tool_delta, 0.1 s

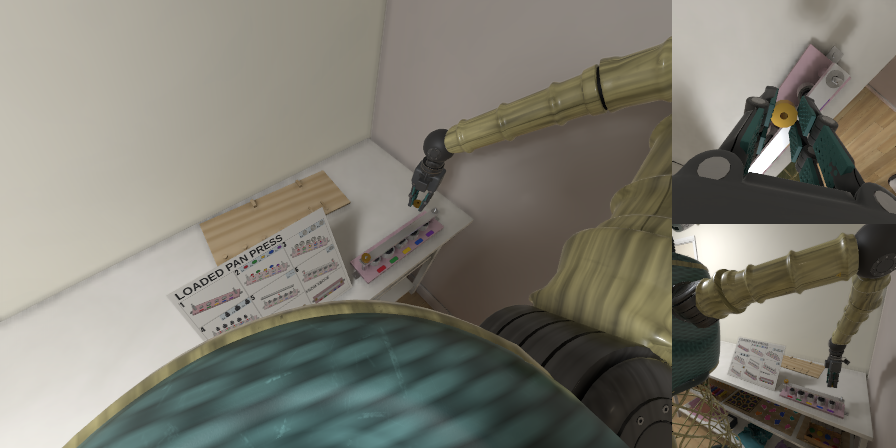R 279 719 611, -1 100 1, 82 1 -57, 25. Base. Head -20 54. Camera 855, 0 81 58, 100 0 0

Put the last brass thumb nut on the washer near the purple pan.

R531539501499500494491 B500500500 E500500
